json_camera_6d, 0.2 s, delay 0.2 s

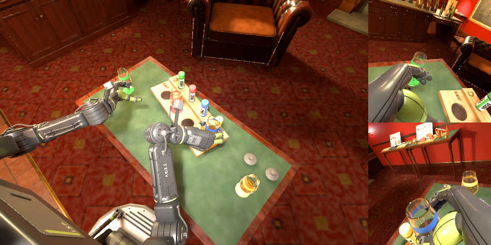R 101 21 704, 45 -25 86, 83 47 -30, 48, tips 15 14 124, 24 75 125, 6 77 125, -10 42 56, -22 42 51. L -215 -129 820, 66 -9 74, 58 69 -43, 82, tips 15 2 125, 24 -95 125, 7 -96 125, -10 -40 66, -21 -39 59. Base. Camera 1578, 1 -53 -85
{"right": {"position": [0.101, 0.021, 0.704], "rotation": [0.333, -0.846, -0.417, 0.829, 0.473, -0.299], "gripper": 0.048, "thumb": [0.015, 0.014, 0.124], "index": [0.024, 0.075, 0.125], "middle": [0.006, 0.077, 0.125], "ring": [-0.010, 0.042, 0.056], "little": [-0.022, 0.042, 0.051]}, "left": {"position": [-0.215, -0.129, 0.820], "rotation": [0.475, -0.719, -0.507, 0.580, 0.689, -0.434], "gripper": 0.082, "thumb": [0.015, 0.002, 0.125], "index": [0.024, -0.095, 0.125], "middle": [0.007, -0.096, 0.125], "ring": [-0.010, -0.040, 0.066], "little": [-0.021, -0.039, 0.059]}, "base": [0.000, 0.000, 0.000]}

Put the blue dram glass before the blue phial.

{"right": {"position": [0.050, -0.030, 0.745], "rotation": [0.172, -0.912, -0.373, 0.961, 0.239, -0.140], "gripper": 0.033, "thumb": [0.016, 0.032, 0.121], "index": [0.023, 0.066, 0.124], "middle": [0.006, 0.068, 0.123], "ring": [-0.010, 0.042, 0.056], "little": [-0.021, 0.042, 0.051]}, "left": {"position": [-0.299, -0.166, 0.850], "rotation": [0.418, -0.776, -0.473, 0.703, 0.606, -0.373], "gripper": 0.082, "thumb": [0.015, 0.002, 0.125], "index": [0.024, -0.095, 0.125], "middle": [0.007, -0.096, 0.125], "ring": [-0.010, -0.041, 0.065], "little": [-0.021, -0.040, 0.058]}, "base": [0.000, 0.000, 0.000]}
